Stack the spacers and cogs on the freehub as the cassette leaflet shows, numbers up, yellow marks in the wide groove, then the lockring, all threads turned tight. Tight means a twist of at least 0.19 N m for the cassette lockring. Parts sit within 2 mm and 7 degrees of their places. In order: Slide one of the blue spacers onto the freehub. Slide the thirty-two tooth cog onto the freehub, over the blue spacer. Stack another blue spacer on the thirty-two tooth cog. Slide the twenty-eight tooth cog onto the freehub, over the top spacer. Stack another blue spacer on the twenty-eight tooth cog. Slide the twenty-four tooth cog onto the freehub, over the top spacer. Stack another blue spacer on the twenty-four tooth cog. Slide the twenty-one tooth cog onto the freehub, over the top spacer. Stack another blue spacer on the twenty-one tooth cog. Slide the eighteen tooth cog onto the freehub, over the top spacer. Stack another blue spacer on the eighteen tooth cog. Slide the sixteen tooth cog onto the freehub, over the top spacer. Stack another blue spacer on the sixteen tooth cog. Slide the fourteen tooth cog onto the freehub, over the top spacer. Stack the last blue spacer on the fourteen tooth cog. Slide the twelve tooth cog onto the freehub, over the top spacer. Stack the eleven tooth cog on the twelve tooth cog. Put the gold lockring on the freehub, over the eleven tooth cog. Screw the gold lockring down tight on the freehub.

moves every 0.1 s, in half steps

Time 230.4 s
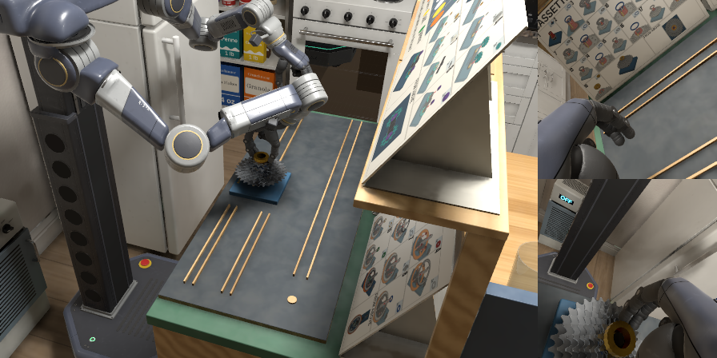C537 R505694537500600500420500560037t515521624i523573625m506572625r490540566l478539559e464658489 L527683604500600500405500531053t515487625i523419626m506419625r490460566l479461559e458669666

R494500499500498500500t500504500i500501500m500496500
hold
Rt500499500m500496500
Rt501504499i500497500m500499500r500500499
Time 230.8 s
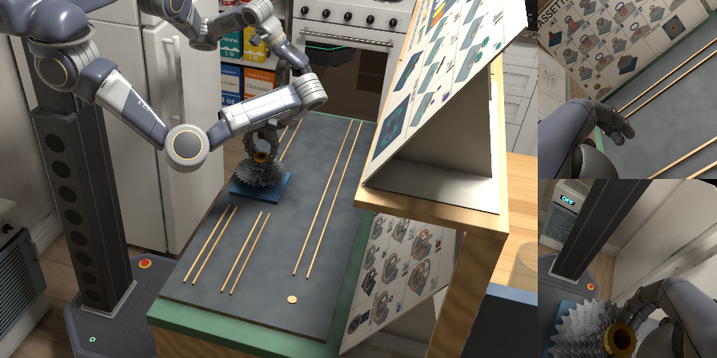C537 R505694537500600500420500559037t514521624i523575625m506570625r490540566l478539559e464659490 L527683604500600500405500531053t515487625i523419626m506419625r490460566l479461559e458669666

Rt502511498i500493499m500496499r500500497l501500498
R498500498t502519496i499490499m500493498
Rr500500497l501501497
Rt502518496i499491499m499491498r500500497
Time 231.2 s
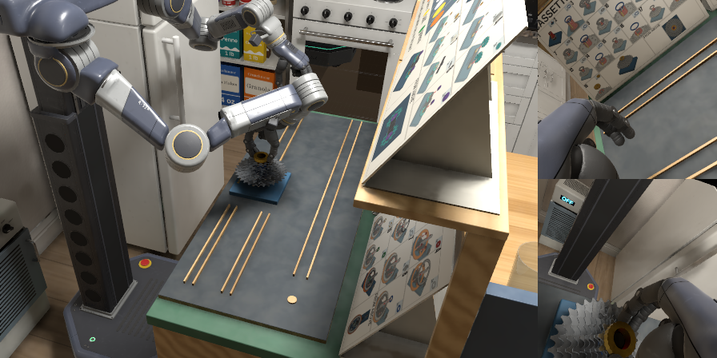C537 R505694537500600500420500559033t514524624i523572625m506570625r490540563l479540557e464658490 L527683604500600500405500531053t515487625i523419626m506419625r490460566l479461559e458669666

Rt502512498i500494499m500494499r500500497l501500498
Rm500494498r500500497l500500498
Rt502513497m500494498r500500497l500500498
Rl500500498
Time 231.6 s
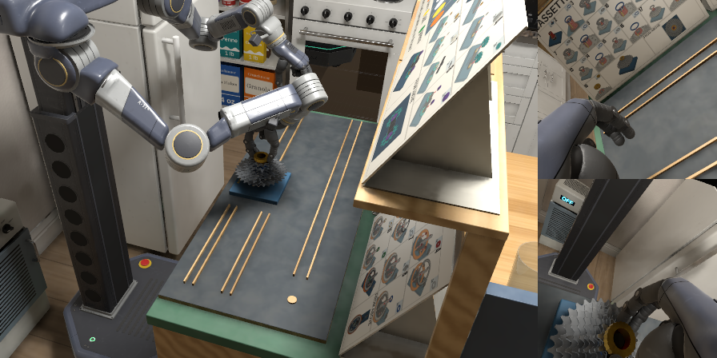C537 R505694537500600500420500559033t515523624i524571625m506570625r490540559l479540554e464658490 L527683604500600500405500531053t515487625i523419626m506419625r490460566l479461559e458669666

R496500498500512500500t502513497r500501497l500501498e498496488
R496500498500554500500l500501498
R496500499500594500500l500501498e441550454
R496500499500612500500t502515497i499493499m500493498r499501499
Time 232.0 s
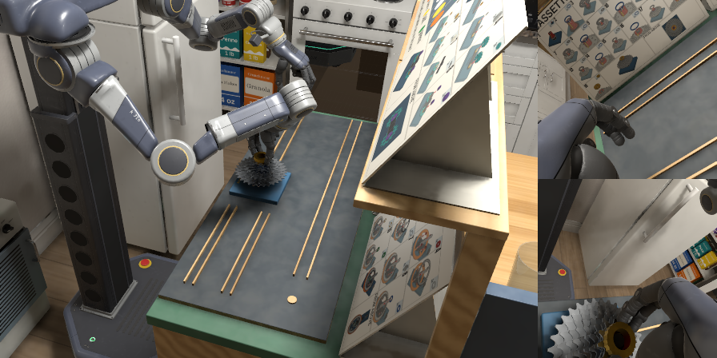C537 R505694536500600499457501590033t514523624i524571625m506570625r490541557l478541552e457663483 L527683604500600500405500531053t515487625i523419626m506419625r490460566l479461559e458669666

R496500499500616500500t502518496i498492498m500492498l500501499
R496500499500618500500t503519495r499501499
R498502502500618500500r500501499
R498502502500616498500
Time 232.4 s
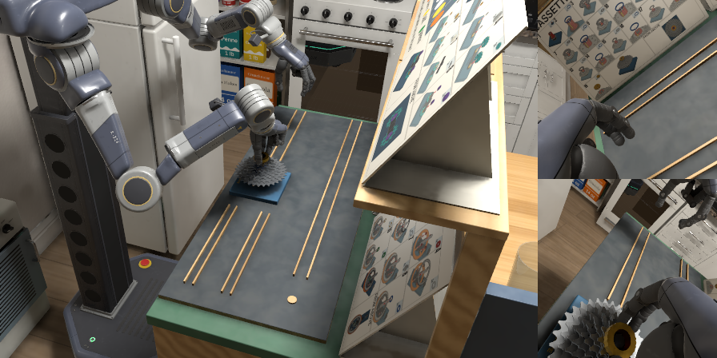C537 R505694536499600500543501590032t513523624i523570625m507569625r490542556l478542551e439678481 L526683604500600500405500531053t515487625i523419626m506419625r490460566l479461559e458669666

R498500502498616498500
R498500502498616500500
R498502504500616500500
R498502504500618500500
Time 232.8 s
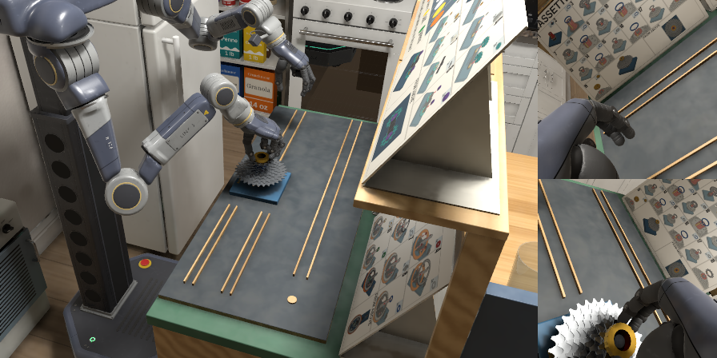C537 R504694536499600501597501524032t513523624i523570625m506569625r490542556l478542551e429687490 L526683604500600500405500531053t515487625i523419626m506419625r490460566l479461559e458669666

R500502502498618500500t505519496r500501500e533500539
R500502502498616500500
R500500502498608500500
R500500502498574500500t506520495
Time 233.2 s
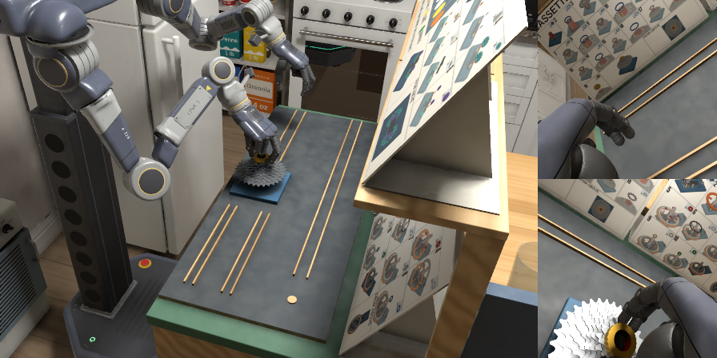C537 R504694536500600501588501452032t513523624i523570625m506569625r490543556l478542551e438686499 L526683604500600500405500531053t515487625i523419626m506419625r490460566l479461559e458669666

R500500502498540500500
R501498504500526498500e513496524
R501496504500522498500e491512557
R502498502500522500500e476520578
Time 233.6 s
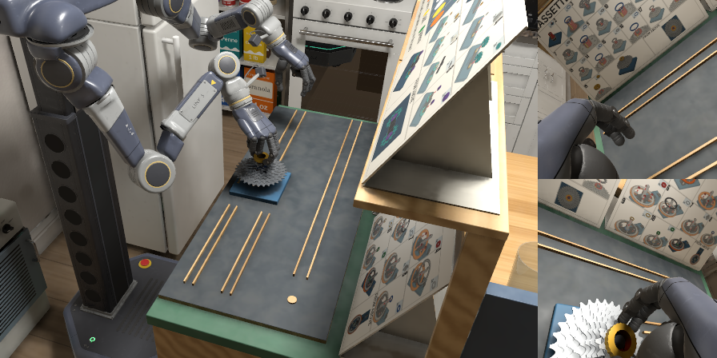C537 R504694536500600501572500430032t513523624i523570625m506570625r490543556l478542551e440686507 L526683604500600500405500531053t515487625i523419626m506419625r490460566l479461559e458669666

R502500502500522500500e478514574
R502500502500522500500t507520495e481506566
R502500500500522500500e486502561
R502500500498524500500e489498557
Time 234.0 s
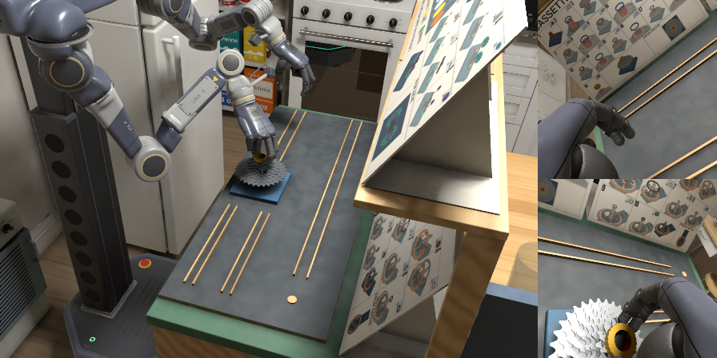C537 R504694536500600501559501419032t513523624i523570625m506569625r490543556l478542551e436688522 L526683604500600500405500531053t515487625i523419626m506419625r490460566l479461559e458669666

R502500502498524498500e491494555
R502498500500534498500e489488571
R502498500500546500500e493476590
R502500500500554500500t508520495e498466595
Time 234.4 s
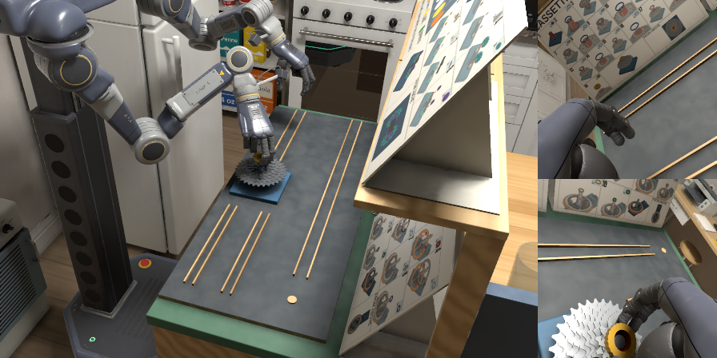C537 R504694536500600500532500405032t513523624i523570625m506569625r490543556l478542551e433685537 L526683604500600500405500531053t515487625i523419626m506419625r490460566l479461559e458669666

R502500500500556498500e503456589
R502498500500568498500e512436594
R502500498500586500500e527406604
R502500500498582500500t504512497i500496499m500495498e535400587
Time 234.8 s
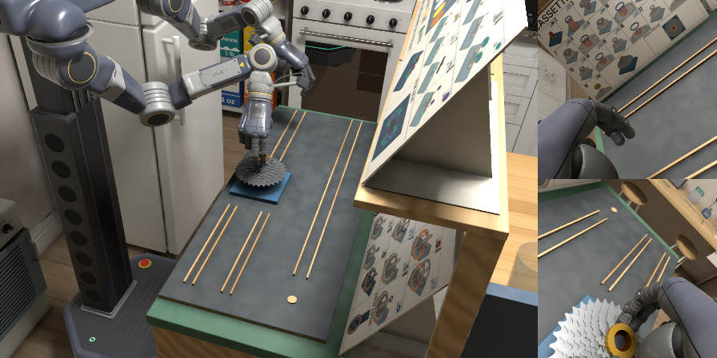C537 R504694536500600501477501403032t514523624i523570625m506569625r490543556l478542551e436671558 L526683604500600500405500531053t515487625i523419626m506419625r490460566l479461559e458669666

R502500502498546500500t501502500i500499500m500499500e522436547
R502500500500512500500t500498500i500501500m500501500
R500500500500496500500t500496500i500502500m500502500e496490512
R500500500500474500500t501499500i500501500m500501500e476498517
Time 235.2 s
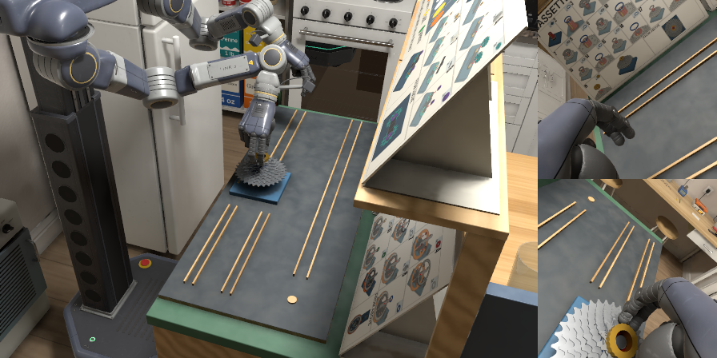C537 R505694536500600500466500406036t513520624i523572625m506571625r490543556l478542551e438663564 L527683604500600500405500531053t515487625i523419626m506419625r490460566l479461559e458669666

R498500502502432500500t500498500i500502500m500502500
R496500501502400500500t500497500i500502500m500503500e422558492
R496500499500390498500m501504500
R496502499500388498500
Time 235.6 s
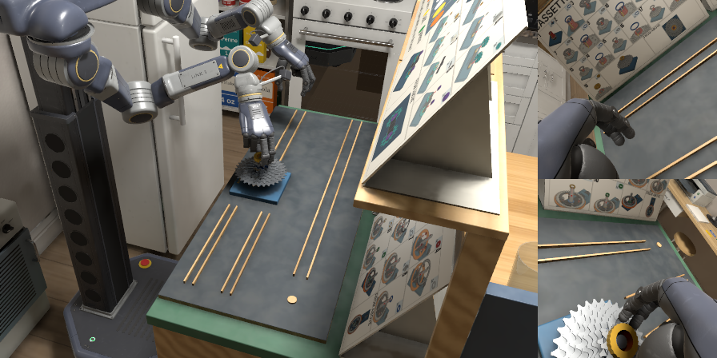C537 R505694537500600501541501409043t513518624i523574625m506575625r490543556l478542551e424673563 L526683604500600500405500531053t515487625i523419626m506419625r490460566l479461559e458669666

R498500498500388500500t501498500m501503501r500499501l500500501
R498500498500388500500t501499500i500501500m500501500r500498503l501498503e464546451
R498500500500388500500t501500500r500497505l500499503
R496498499500388498500r500498506l501498505
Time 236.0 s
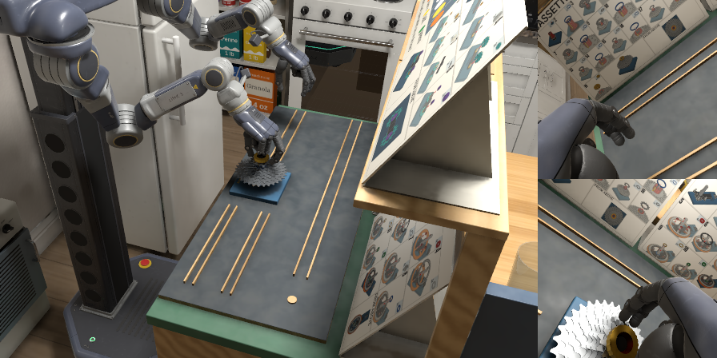C537 R505694537499600500596501471045t514517624i523575625m507577625r490541560l478540554e415684552 L527683604500600500405500531053t515487625i523419626m506419625r490460566l479461559e458669666

R496498499502390500500i500501500r500500504l500499503
R496500499502390500500t501500500r500500504
R498500498502388500500r500500502l500500502e565490482
R498500498502388500500r500500502
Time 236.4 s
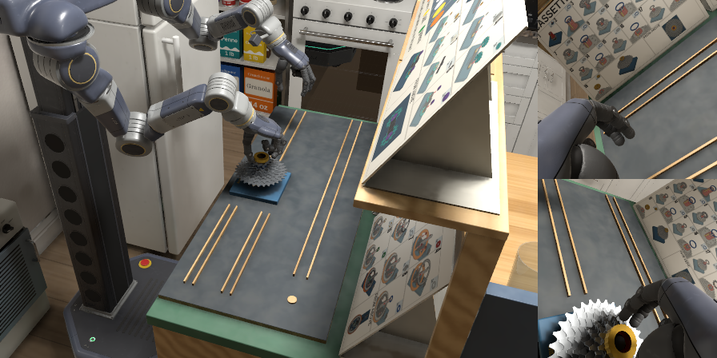C537 R505694536500600499585501553045t515517624i523576625m506577625r490540564l478539557e424686545 L527683604500600500405500531053t515487625i523419626m506419625r490460566l479461559e458669666

R498500500502388500500r500500502
R496500498502402500500l500500502e579470478
R496498498502438502500
R496496499502470502500
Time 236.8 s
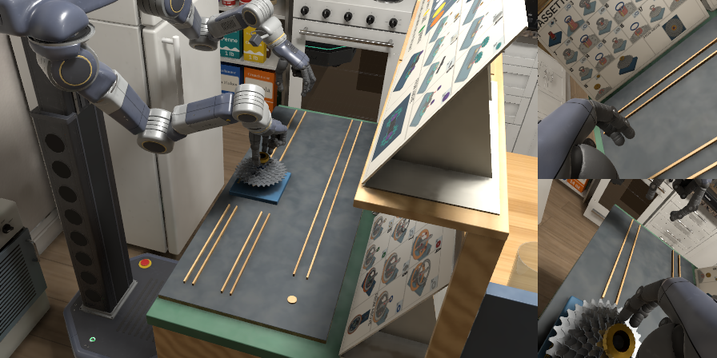C537 R505694537500600499540501592045t515517624i523576625m506577625r490540566l478539559e439681541 L527683604500600500405500531053t515487625i523419626m506419625r490460566l479461559e458669666

R496498498502482500500l501500501
R501494496500482498500e512512453
R498496498500482500500e503528414
R494506499502482502500e501522426
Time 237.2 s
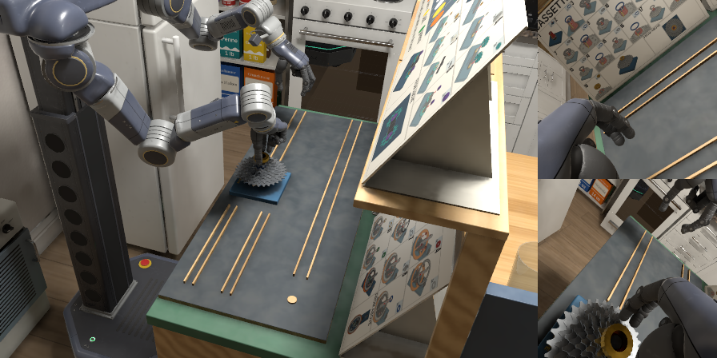C537 R505693536500600499527501596045t515517624i523576625m506577625r490540566l479539560e441683531 L527683604500600500405500531053t515487625i523419626m506419625r490460566l479461559e458669666

R494504499502482502500e504508452
R496500499500482500500e509502459
R498498500500482500500e509500459
R498500500502484500500e509498461
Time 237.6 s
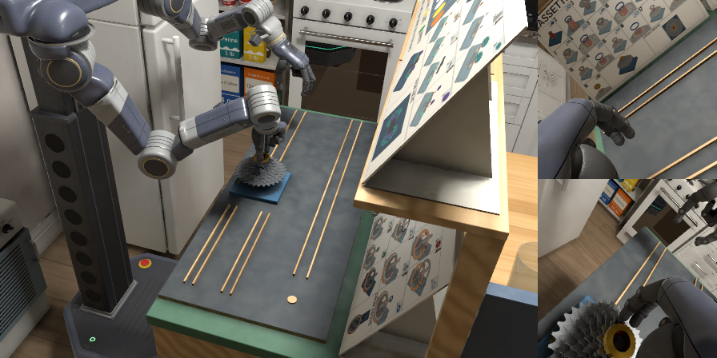C537 R505694537500600499515501599045t515517624i523576625m506577625r490540566l479539560e443684521 L527683604500600500405500531053t515487625i523419626m506419625r490460566l479461559e458669666

R498498498502484500500e509496463
R496498498500480500500e511494459
R498498500500462498500e522484438
R498500500502446498500e534472422
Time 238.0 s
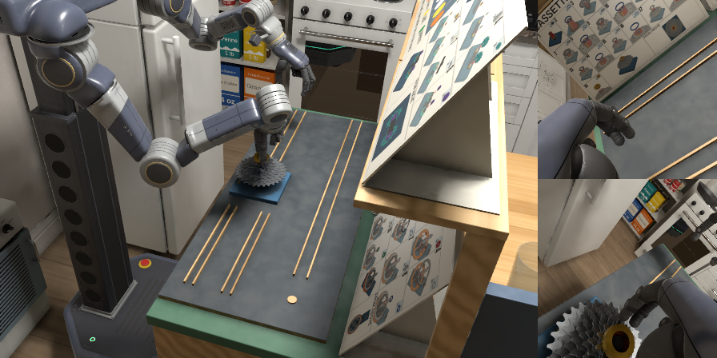C537 R505694537500600499489501599045t515517624i523576625m506577625r490540566l479539560e446682510 L527683604500600500405500531053t515487625i523419626m506419625r490460566l479461559e458669666

R498500498502440500500e540460422
R496500498500452502500t500505500i500496500m500496500e534460442
R496500498500476500500
Ri500496500
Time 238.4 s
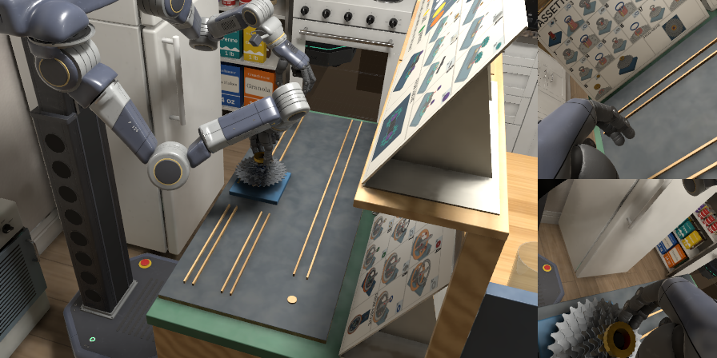C537 R505694536500600499462501592038t515521624i523573625m506573625r490540566l479539560e452675498 L527683604500600500405500531053t515487625i523419626m506419625r490460566l479461559e458669666

R496498499t500504500i500496500m500496500
Rt500499500i500496500
Ri500496500m500496500
Rt500504499i500499500m500499500
Rt501513498i500497499m500497499r500500498l500500498
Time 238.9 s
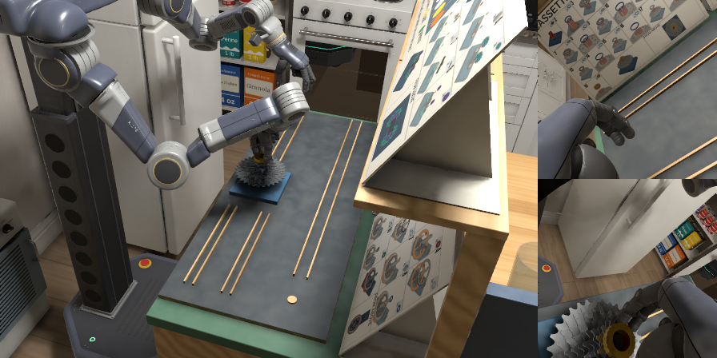C537 R505694537500600500462500592036t515520624i523571625m506571625r490540566l479539560e452676498 L527683604500600500405500531053t515487625i523419626m506419625r490460566l479461559e458669666

Rt502519496i499493498m500494498r500500497
Rt502519496i499491498m499492497l501500497
Rt502515497r500500497l501500497
Rt501512498i499493499m500493498r500500497
Rr500500497l500500498
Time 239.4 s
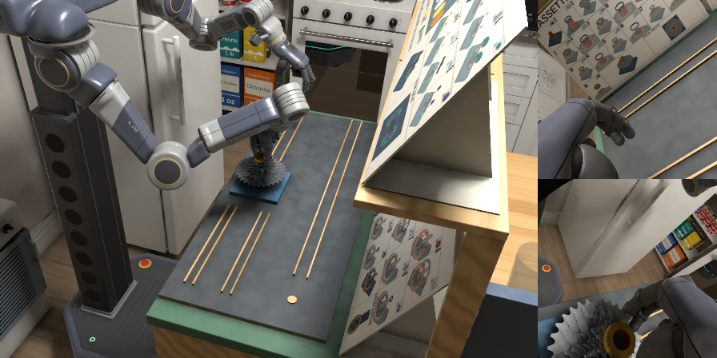C537 R505694537500600500462500592034t515522624i523570625m506571625r490540562l479540556e452676498 L527683604500600500405500531053t515487625i523419626m506419625r490460566l479461559e458669666

Rr500500497l500500498
Rl500500498
R496500498500510500500r500501497l500501498
R496500498500550500500e467524490
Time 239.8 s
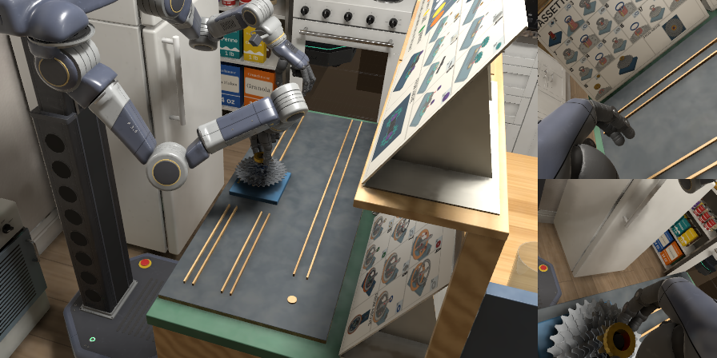C537 R505694537500600500470500595034t514522624i523570625m507571625r491540558l479540553e452676498 L527683604500600500405500531053t515487625i523419626m506419625r490460566l479461559e458669666

R496500499500590500500l500501498
R498500500500606500500t504515497m499492498r499501498
R498500500500610500500t505517496i499493498m499491497
R498500500498610500500t506519496i499492498m499490497r499501499l500501499
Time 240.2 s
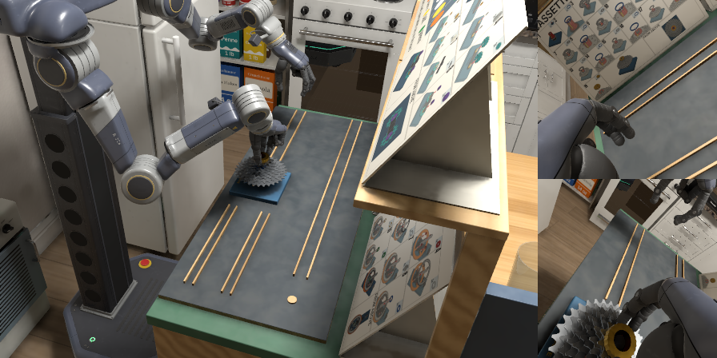C537 R505694536499600500548500588034t513522624i523569625m506571625r490541557l478541552e437686500 L526683604500600500405500531053t515487625i523419626m506419625r490460566l479461559e458669666

R498500500498610500500r500502499
R498500502500610500500
R498500502500610500500
R498500502498608500500
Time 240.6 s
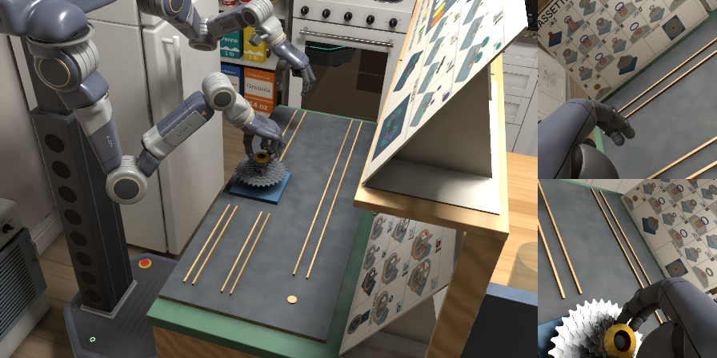C537 R505694536499600501597501524034t513522624i524569625m506571625r490543556l478542551e426692506 L526683604500600500405500531053t515487625i523419626m506419625r490460566l479461559e458669666

R498500502498608500500
R498500502498610500500
R498500502498604500500
R498500504498578500500
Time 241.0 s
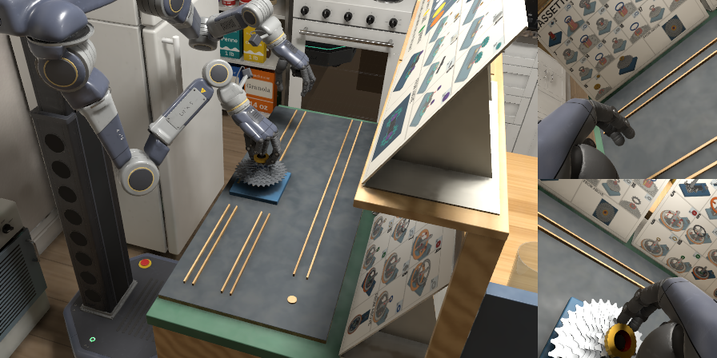C537 R505694536501600501586500449034t512522624i523569625m506571625r490543556l478542551e430691512 L527683604500600500405500531053t515487625i523419626m506419625r490460566l479461559e458669666

R500500502498552500500t507519495
R500500502498540502500
R498498502500538502500
R500498502500538500500e512492546
